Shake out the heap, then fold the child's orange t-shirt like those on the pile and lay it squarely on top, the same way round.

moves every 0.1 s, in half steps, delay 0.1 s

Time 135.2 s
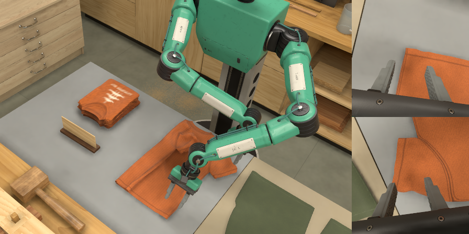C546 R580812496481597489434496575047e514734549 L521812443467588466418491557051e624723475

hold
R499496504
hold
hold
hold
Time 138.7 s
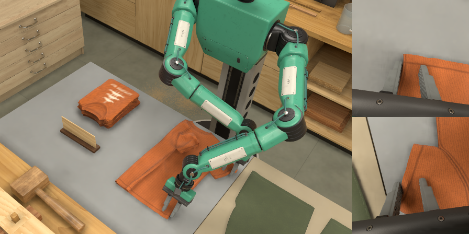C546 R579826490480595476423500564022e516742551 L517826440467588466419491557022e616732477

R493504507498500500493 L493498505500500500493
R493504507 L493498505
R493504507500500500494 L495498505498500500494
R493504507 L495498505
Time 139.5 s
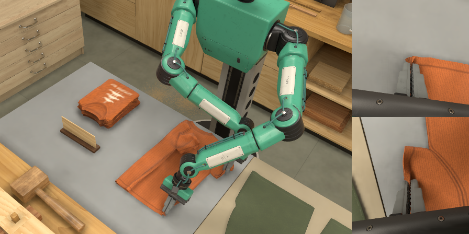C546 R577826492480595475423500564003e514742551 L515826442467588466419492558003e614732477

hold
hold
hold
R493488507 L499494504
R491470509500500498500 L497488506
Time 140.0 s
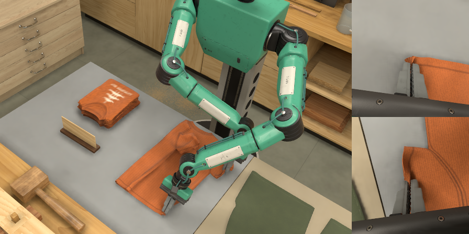C546 R577826492480595475423501564003e513742551 L515826442467588466419492558003e613732477

R486458512495498493500 L493482507497500493500
R481454517492496487500 L493480509492500489500
R472456524490496484500 L490482511490500486500
R468458526490496484500e420490525 L488484512490500486500
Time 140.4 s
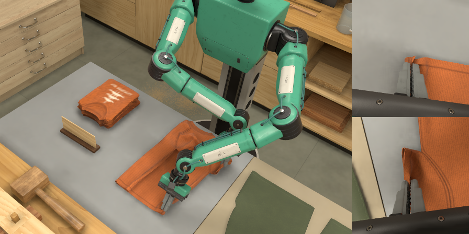C546 R573818494486595472423508563003e505737552 L514823443471588463418498558003e611730477

R465464529488494484500 L486484512490500484500e456486510
R461466533488494484500 L486484514490500484500
R456468538490496484500 L484484514490500486500
R453474542490496484500 L484488516490498486500
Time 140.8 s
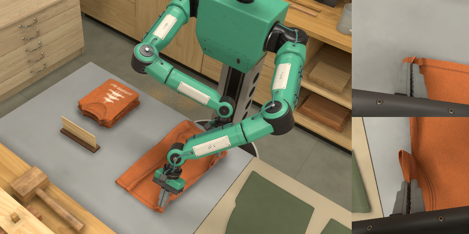C546 R565810500499593463422522559003e488735558 L511820445481588457419511558003e604727479

R451478541490496484500 L481488517490498486500
R447482541490496484500 L479490517490500484500
R447488541490496484500 L481492517490500484500
R447492543488494484500 L481494517488500486500
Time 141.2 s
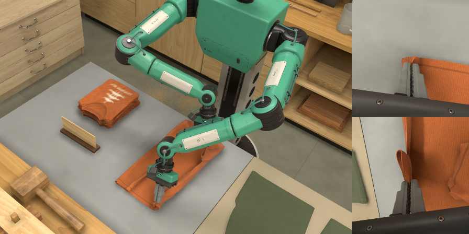C546 R555806509510590457423535554003e470734569 L507818448490586450421523556003e596726482

R449498543488494486500 L481494517488500486500
R453504542490496486500 L482496515490500486500
R456510536490496484500 L484498514490500486500
R459516532488496484500 L486502512490500486500e451506529
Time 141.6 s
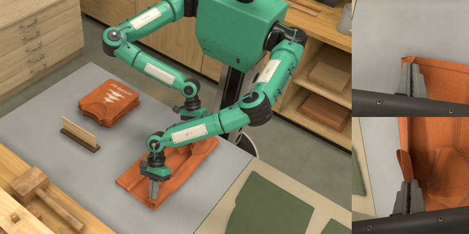C546 R544806517521584450426547548003e455737585 L503818451499583444424535554003e587726486

R465520531488496484500 L488504512490500486500e453510529
R470524528490496484500 L488504510490500486500
R474528523490494484500 L493506509490500484500
R482532515488494484500 L495508507490500486500
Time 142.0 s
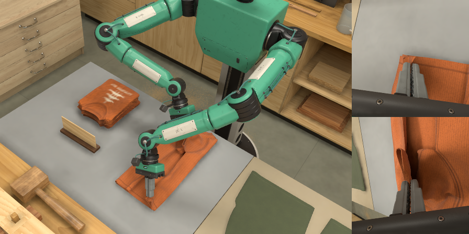C546 R537811524532577445431559542003e446743602 L500819453507578438428547551003e578728492

R486534510488496484500 L497508506490500486500
R493532507490496486500 L499510504492500487500
R497520504493498491500 L500506502495500491500e485526518
L502500500496500497500
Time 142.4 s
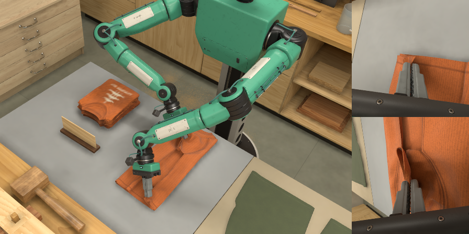C546 R534818526542569441436569534003e443750613 L499821454514573433433557548003e571732497

L504498501
R504498501
hold
hold
R504500501 L504498501
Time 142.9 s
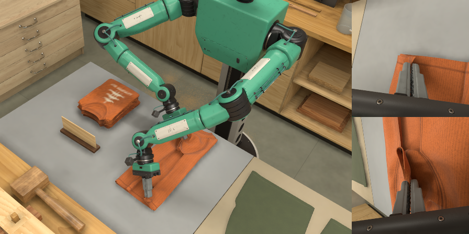C546 R534818526542568440437570534003e443751614 L499821454514572432433558547003e571733498

R506500499
hold
L504496501
hold
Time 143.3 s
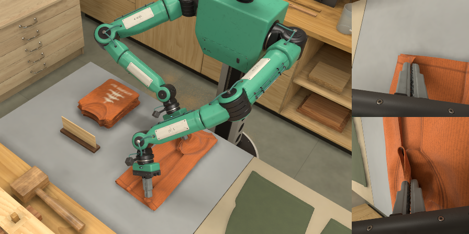C546 R534819525542568440437569534003e443752614 L499821454514572432433558547003e571733497

hold
R502498502 L502500502
R497500506 L495500507
R491502509 L486500512
R488502510 L482500515
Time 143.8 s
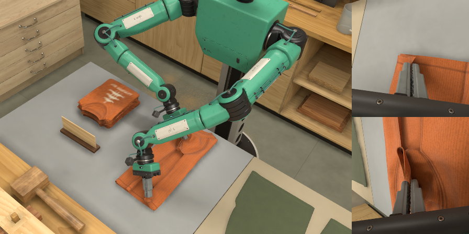C546 R534819526542568440437569534003e443752615 L498821454514572432433558547003e571733498

R490502511500500500510 L482500515500500500507
R495500507500500500507 L488500510
R497498506500500500515 L495496505500500500514
R499498504
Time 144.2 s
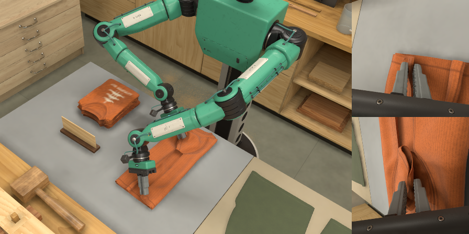C546 R531819528542568440437569534012e442751617 L494822457515572432433558547009e568735501

R497496506500500500511e496486497 L500494502
R486492516 L494490513
R474488528 L489484523500500502504
R466486535 L484480528
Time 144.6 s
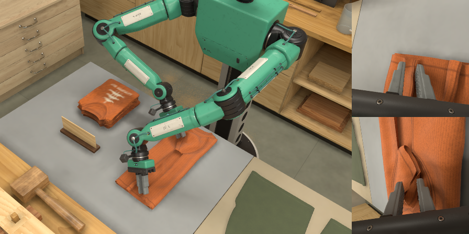C546 R529818529543568440437570534022e440749619 L493821458515572432434558547018e567735501

R466484535502500502507 L486478528502500502506
R472474538513506506500 L500468526511498510500
R478462539523514509506 L517456523518498517506e541452457
R482454540529516512500 L527448520523498522500e557448446
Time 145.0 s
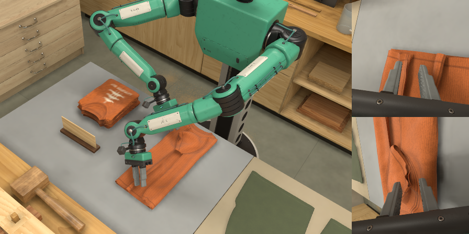C546 R522815537540571442436567538029e436742627 L490816464513574434432554549028e567731501

R482454542528516514505 L527448524523496524506e566452449
R479456543528516514500 L525448524523496524500
R478458541529516512500 L521450523523498522500
R486472526519510509500 L514466514516498514500
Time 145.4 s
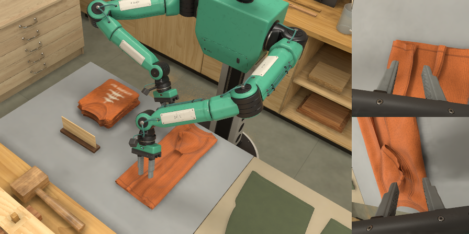C546 R517805546527584453437552557040e434729626 L495806468501585447423534554040e580720490

R499488510
hold
hold
hold
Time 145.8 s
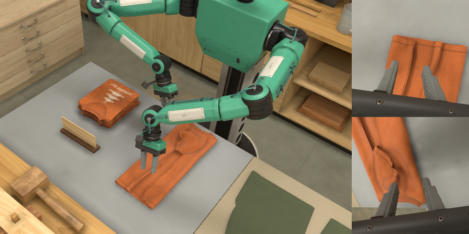C546 R515802549522589459438545564040e434725626 L497802470496588453421526556040e586718486

hold
R504498499 L506498501
hold
hold
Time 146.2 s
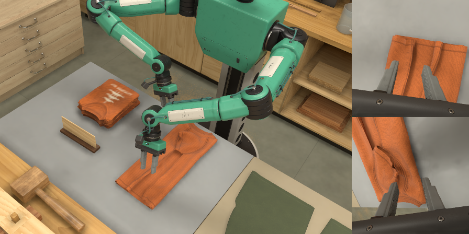C546 R516802549522589459438545564040e434725625 L497802470496588453421526555040e586718486

hold
R505498507505512497500e501496494 L534494513505514497500
R508498511507522493500 L565492528507526495503
R510498514509526493500 L580490532509532495500e578476467
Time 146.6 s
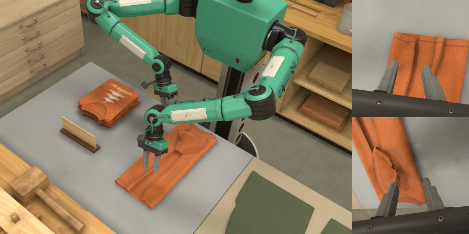C546 R515802549521589460442545568040e434725625 L501801472495589455425526561040e589718485

R510498514509526491500 L580490534511532494500e573478472
R508498515509526491500 L576490533511532494500e578478475
R506500515509526491503 L576490533511532494500
R506500515511526494500 L578492534511532494500
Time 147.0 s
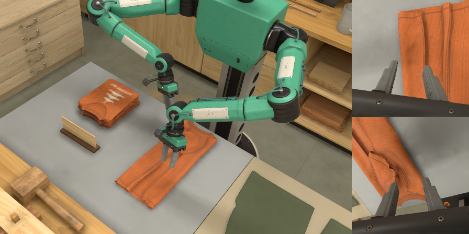C546 R517802552519590462459543581040e434727625 L517800479488592464442523578043e605712478

R508498513511526494500 L578490534511532494503
R510498514509526491500 L580490534511532494500
R508498515509526491500 L578490534511532494500e572482494
R506498515509526491500 L569494538509532495500
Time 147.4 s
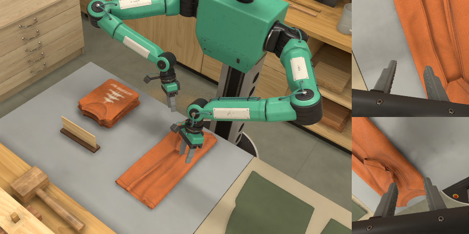C546 R519802555518592465479538590043e435729625 L534798485485595474464519591046e623710475

R506500515509524493500 L558500545507532497500
R508500515509526493500 L551504550505532497500
R508498515509526491500 L545506553504532499500
R508498515509526491500 L542508555504534501500
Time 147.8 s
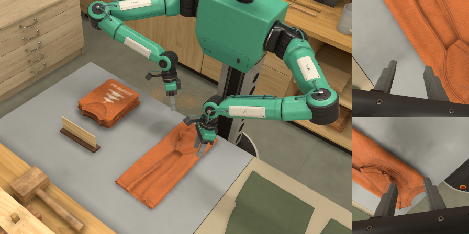C546 R520802558517593468498533595043e435732625 L546798495482597482487515598046e635708475

R508500515509524493503 L542508555504534501500e536504501
R517508511509526493500 L542508555504534501500e530498502
R525516506507528493500 L542508555504534501500
R530522504507526493500 L543508553504534501500
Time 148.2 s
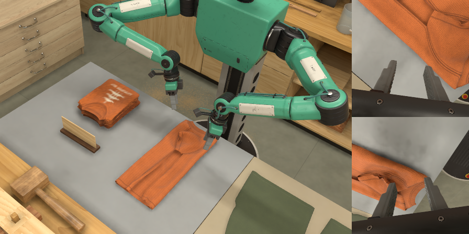C546 R522803560517594471518526595046e435735625 L555800506478597490512513599046e643708475

R534522503507526495500 L545508553504532501500
R534522503507528495500e517532464 L542508555504532503500
R534522503507528495500 L540512556502532500500
R534522505507526493500 L533530564500530500500
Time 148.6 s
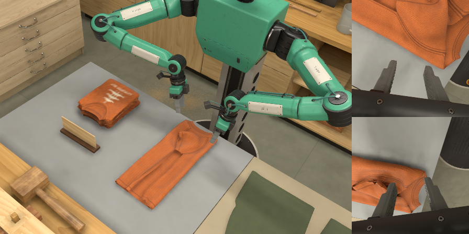C546 R529808561515595473538520590046e439742618 L564802517475597499535510593046e651710476

R532522505507526493503 L524548572498526500500e469536493
R532524505507528495500 L519558578498522500500
R530522504505526495500 L516552571498520502500
R520512503503516496500 L511532546500514502500
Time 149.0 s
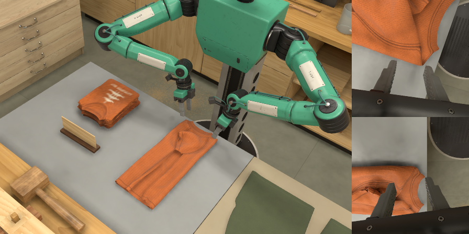C546 R536813561514596475556513582049e443751613 L569812532475597502551511585046e647717475

L505510519
R502498502
hold
hold
hold
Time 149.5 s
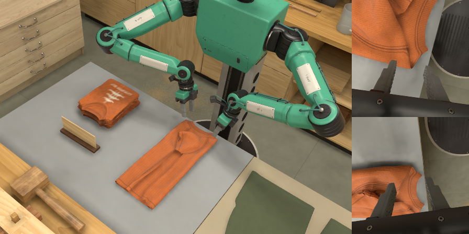C546 R538814561514596475560512579049e445754611 L570814536474597503555512583046e644722475

hold
hold
L500498502
R497500504 L498498502
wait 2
L499500504
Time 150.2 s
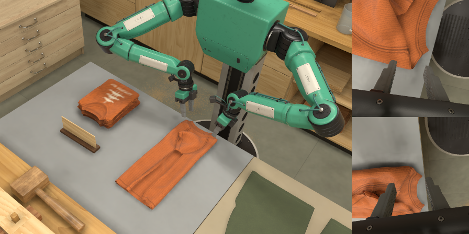C546 R537815561514596475560512579049e445754612 L569814536474597503555512583046e644722475

hold
R500502500500500500497 L500502502
R500514498 L500514502
R503530494 L500530502
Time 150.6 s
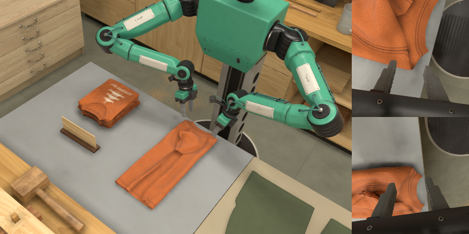C546 R537815561514596475560512579048e445754612 L569815536474597503555512583046e643723475

R503538492 L497538504498500500500
R501536492 L496538501e492536503
R501526496 L498528502e504532503
R502518500 L502518502e510526503
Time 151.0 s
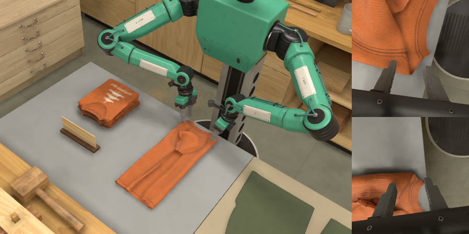C546 R537822560514596475560512579046e447758612 L569822536475597503555512583046e641729475

R502514502 L502512502e508520503
R500512500500500500492 L502510502500500500492
L500508500
R498502498500500500493 L498502498500500500492
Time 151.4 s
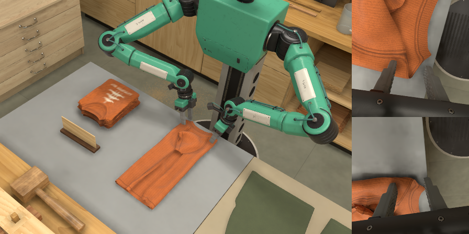C546 R537826559514596475560512579038e447760613 L569825536475597503555512583039e643733476

R496500497 L497502495
R497500495500500500493 L495500495500500500492
R497500495 L495502495
R499498496500500500492 L497500495500500500492
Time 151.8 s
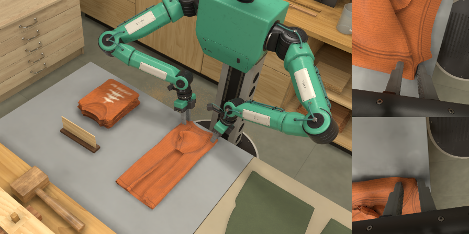C546 R537826559514596475560512579024e447760613 L568826535475597503555512583023e643733476

R498500498 L497500495
R498502498500500500493 L498502498500498500494
R496502497 L498502498
R497502495500500500495 L498502498500500500495
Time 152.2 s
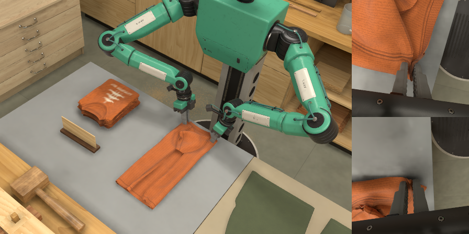C546 R536826558514596475560512579009e447759612 L567826534475597503555512583010e643733475

R497502495 L497502495500500500495
R497502495 L497504495
hold
hold
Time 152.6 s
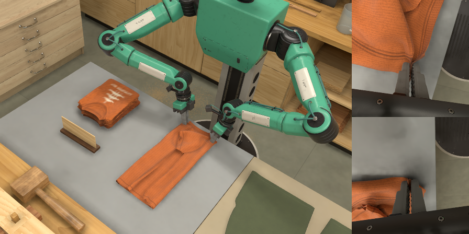C546 R536826557514596475560512580004e447759612 L567826533475597503555512583005e643732475

L500504500500500500490
hold
hold
R498498500e499492496 L500500500
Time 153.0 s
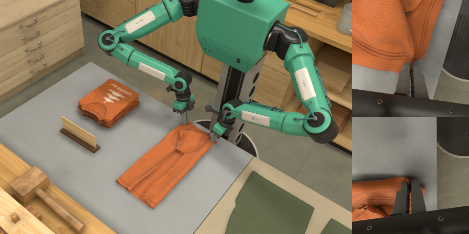C546 R536826556514596475560512579004e447759612 L566826533475597503555512583004e643732475

R491480491e493478493 L493480491
R485458482 L485458482
R479446475 L479446475
R477444474 L478444472500502498500
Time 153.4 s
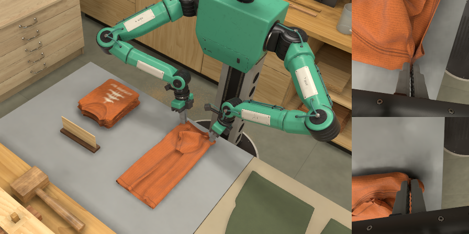C546 R534822554514596475560512579004e445755611 L565822531475597503555512583004e643729475

R476444470502500498500 L476444470
R474444468 L472444468
R471446463 L471444465e498450500
R471446463e491456493 L471444463502500500500e498450502
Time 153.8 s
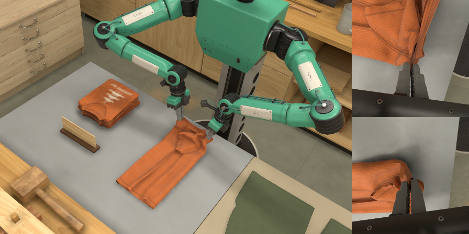C546 R528809547515596477560510580004e443747610 L559809523476597503555511582004e643718474

R469446461 L469444461
R468446459502500498500 L468446459502502498500
R466450457 L466448457
R466452455 L464450456
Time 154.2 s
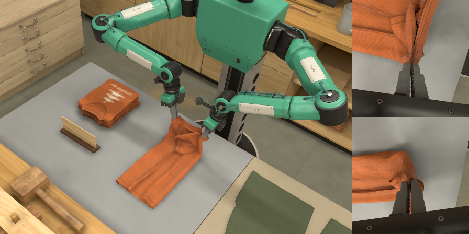C546 R521798538516596478560509580004e441738609 L552797514476597505556509582004e643709475

R464456454 L466456455
R464458454500500500500 L466460455500500500500
R463466452 L463464452e482482501
R463472450502500498500 L461470450500502498500
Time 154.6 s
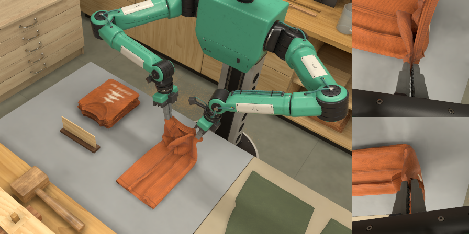C546 R513789527516596478560508580004e441732607 L544789504477597506556509582004e642704475

R461478450 L461478450502502498500
R459484449 L463486450
R461492450500502500500 L463492450500500500500
R463498450e511494477 L463498450e466506499
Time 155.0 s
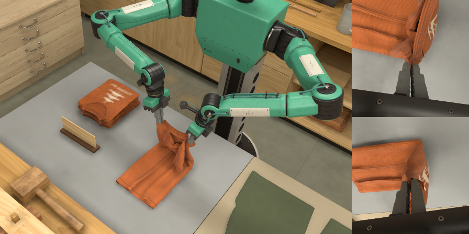C546 R504785516517596480560506580004e442730604 L536785493478597507557507582004e637703475

R461506450500500500500 L463504450500502500500e462512498
R461512452502500498500 L461510450e460518498
R463520452 L463518452502500498500e456522500
R463524452 L465524452
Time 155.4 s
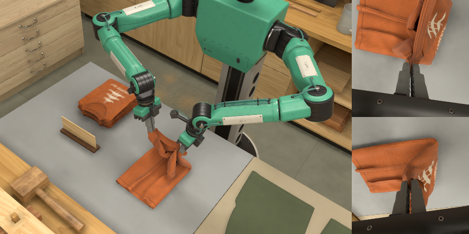C546 R496787506518596481560504580004e444729600 L527787482478597508558506581004e630705475

R464528454500500500500 L467530453
R464530456 L466532455500502500500
R466536457500500500500 L466536457
R468542459 L468540459e453534505
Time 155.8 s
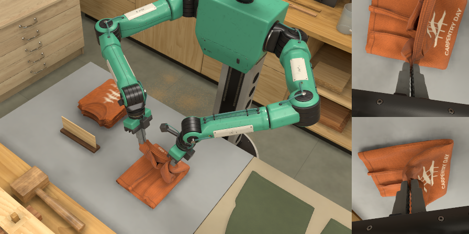C546 R489792497519597482560503580004e447733594 L521792473479597510559504581004e621711475

R470542459500500500500 L471542461500500500500e448534507
R471542461 L471544461
R471544465502502500500 L473544464500500498500
R473544466 L475544466
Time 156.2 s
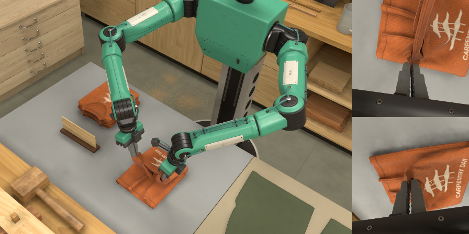C546 R482803487519597483560502580004e453738588 L513803463480597511559504581004e612718476

R476544468500500500500 L476544468
R478546472 L478544470
R479544475500500500500 L482546473500502500500
R483542477 L485544478e452542521
